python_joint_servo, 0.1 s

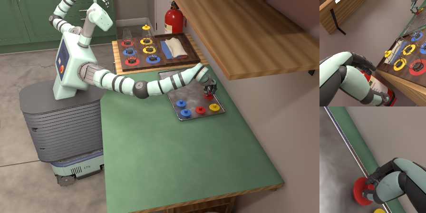R joints 89 81 -29 46 114 -92 3, 697 -552 46, 0 0 -100, 99 17 0, 9, tips 13 27 104, 18 48 105, 4 50 105. L joints 145 143 -71 117 162 -88 9, 396 386 222, 34 -25 -91, -73 53 -42, 52, tips 13 -7 105, 18 -71 106, 4 -72 106. Torso joints 31. Base. Camera 3 -1502 943, 30 70 -65, 92 -40 0
right.servo_j([1.562, 1.416, -0.508, 0.810, 1.991, -1.613, 0.049])
right.gripper.move(0.009)
right.move_thumb(0.013, 0.027, 0.104)
right.move_index(0.018, 0.048, 0.105)
right.move_middle(0.004, 0.050, 0.105)
left.servo_j([2.530, 2.493, -1.233, 2.051, 2.834, -1.544, 0.160])
left.gripper.move(0.052)
left.move_thumb(0.013, -0.007, 0.105)
left.move_index(0.018, -0.071, 0.106)
left.move_middle(0.004, -0.072, 0.106)
torso.move(0.031)
base.move(0.000, 0.000, 0.000)

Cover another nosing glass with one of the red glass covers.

right.servo_j([1.626, 1.421, -0.517, 0.821, 1.992, -1.678, 0.106])
right.gripper.move(0.000)
right.move_thumb(0.014, 0.034, 0.102)
right.move_index(0.018, 0.043, 0.103)
right.move_middle(0.004, 0.047, 0.104)
left.move_index(0.018, -0.072, 0.106)
